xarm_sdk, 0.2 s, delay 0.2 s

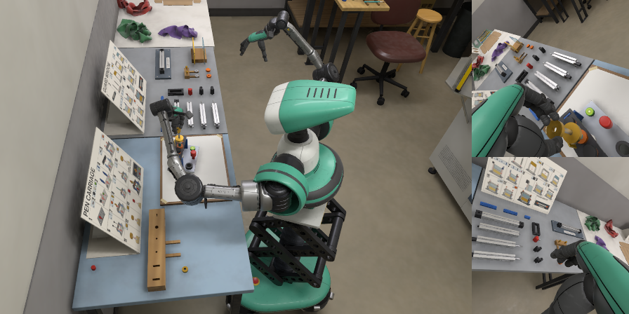R 404 -459 328, 0 1 -100, 100 0 0, 96, tips 15 -12 123, 21 106 124, 4 106 125, -13 107 122, -28 104 102. L 561 0 192, 0 -1 -100, -15 99 -1, 21, tips 14 -27 124, 24 -63 126, 6 -64 125, -10 -43 56, -22 -41 51. Base. Camera -44 1011 1286, 21 -65 -73, -92 -38 6
right.set_servo_cartesian([403.9, -459.0, 328.5, -179.7, -0.4, 90.1])
right.set_gripper_position(850)
right.move_thumb(15.0, -12.0, 123.1)
right.move_index(21.1, 105.7, 124.2)
right.move_middle(3.9, 106.3, 125.3)
right.move_ring(-12.5, 106.7, 121.6)
right.move_little(-28.1, 104.4, 102.2)
left.set_servo_cartesian([561.2, 0.1, 191.6, -179.6, 0.1, -171.5])
left.set_gripper_position(189)
left.move_thumb(13.9, -27.5, 124.3)
left.move_index(23.6, -63.5, 125.6)
left.move_middle(6.0, -64.1, 125.1)
left.move_ring(-10.1, -43.2, 55.6)
left.move_little(-21.9, -41.5, 51.1)
base.move(0.0, 0.0, 0.0)

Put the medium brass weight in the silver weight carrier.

right.set_servo_cartesian([403.9, -458.9, 328.5, -179.7, -0.4, 90.0])
left.set_servo_cartesian([555.0, -1.4, 183.3, -179.6, 0.0, -171.5])
left.set_gripper_position(60)
left.move_thumb(15.9, -39.5, 121.3)
left.move_index(22.5, -57.0, 123.7)
left.move_middle(5.9, -58.6, 123.1)
left.move_ring(-10.2, -43.5, 55.4)
left.move_little(-21.2, -40.7, 51.9)
base.move(0.0, 0.1, 0.0)
